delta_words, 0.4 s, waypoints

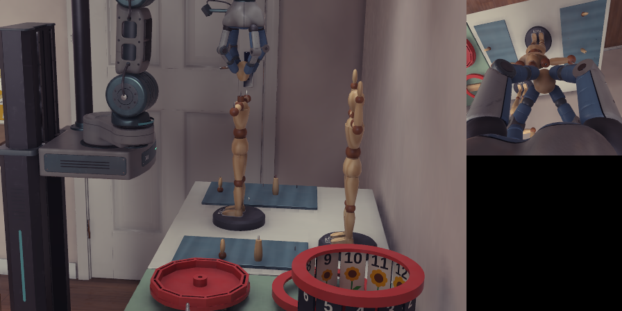R 28 231 1753, 0 100 1, 88 0 48, 29, tips 0 -23 156, 24 0 156, 0 24 157, -23 0 157. Base. Camera 631, 0 25 97, 100 -1 0

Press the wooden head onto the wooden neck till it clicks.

R left 6 down 15 near 28 tipnear 1 ccw 6 close 15t500530482i457500468m500455466r543500467 B500500500
